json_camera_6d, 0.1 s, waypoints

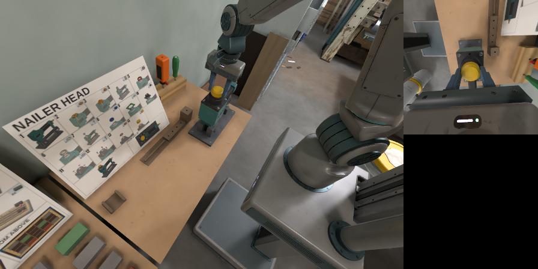R 56 -156 637, -16 59 79, -85 -49 19, 43. Base. Camera 650, 16 -59 -79
{"arm": {"position": [0.056, -0.156, 0.637], "rotation": [-0.500, 0.643, -0.581, -0.852, -0.486, 0.195], "gripper": 0.043}, "base": [0.000, 0.000, 0.000]}

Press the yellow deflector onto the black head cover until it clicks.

{"arm": {"position": [0.056, -0.153, 0.642], "rotation": [-0.501, 0.642, -0.580, -0.851, -0.487, 0.196], "gripper": 0.037}, "base": [0.000, 0.000, 0.000]}
